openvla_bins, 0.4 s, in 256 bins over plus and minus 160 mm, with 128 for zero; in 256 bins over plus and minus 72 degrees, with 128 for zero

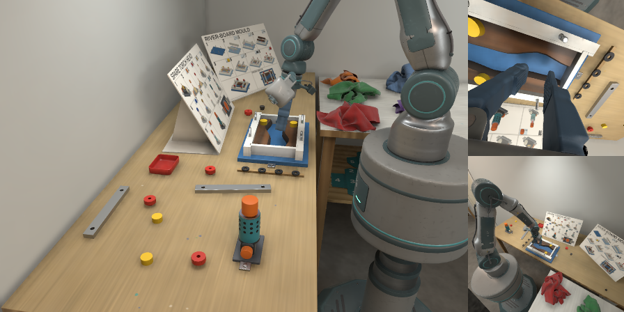R 151 -95 1240, -15 90 42, -17 39 -90, 32. Base. Camera 598, 0 -88 -48

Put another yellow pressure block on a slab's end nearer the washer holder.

128 128 127 128 128 128 92 154 213 128
